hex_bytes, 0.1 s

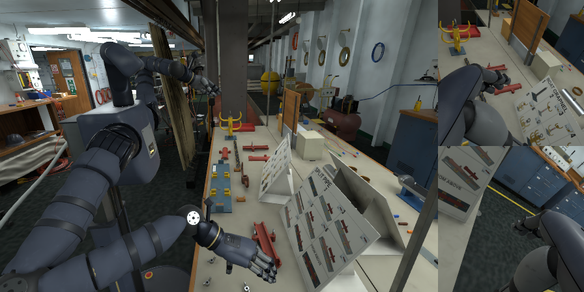R 65 516 397, 25 97 -3, 95 -25 -19, 96, tips 15 -12 123, 21 106 124, 4 106 125, -13 107 122, -28 104 102. L -18 136 1067, 73 66 -15, -20 1 -98, 96, tips 15 12 123, 21 -106 124, 4 -106 125, -13 -107 122, -28 -104 102. Base. Camera 708, -1 37 93, 100 3 0

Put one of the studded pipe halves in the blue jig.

7DC75F8538AC8278B5000800800800800800800800800800800800800800800800800800800800800800000800800800800800800800800800800800800800800800800800800
